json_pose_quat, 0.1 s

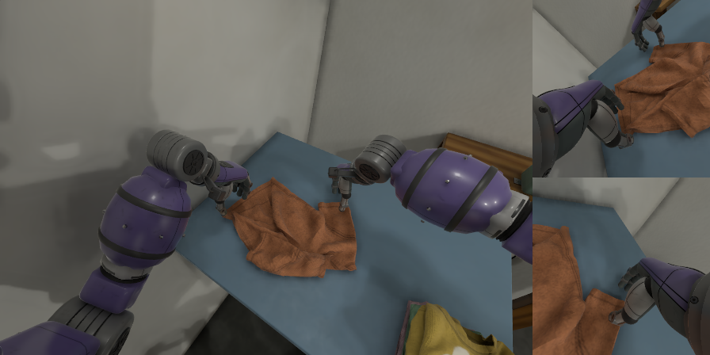R 563 -133 33, -18 -1 -98, 98 10 -18, 52, tips 15 13 125, 21 80 125, 3 81 126, -12 81 122. L 471 134 88, -9 5 -99, -87 48 11, 52, tips 15 -13 124, 21 -81 125, 4 -81 125, -13 -81 122. Base. Head 8 48. Camera 152 11 544, 66 9 -74, 14 -99 0
{"right": {"position": [0.563, -0.133, 0.033], "rotation": [0.060, -0.668, -0.739, 0.065], "gripper": 0.052, "thumb": [0.015, 0.013, 0.125], "index": [0.021, 0.080, 0.125], "middle": [0.003, 0.081, 0.126], "ring": [-0.012, 0.081, 0.122]}, "left": {"position": [0.471, 0.134, 0.088], "rotation": [0.025, 0.508, -0.859, -0.047], "gripper": 0.052, "thumb": [0.015, -0.013, 0.124], "index": [0.021, -0.081, 0.125], "middle": [0.004, -0.081, 0.125], "ring": [-0.013, -0.081, 0.122]}, "base": [0.000, 0.000, 0.000], "head": [0.139, 0.836]}

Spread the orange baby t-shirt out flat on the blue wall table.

{"right": {"position": [0.563, -0.133, 0.025], "rotation": [0.063, -0.665, -0.741, 0.068], "index": [0.021, 0.081, 0.126]}}
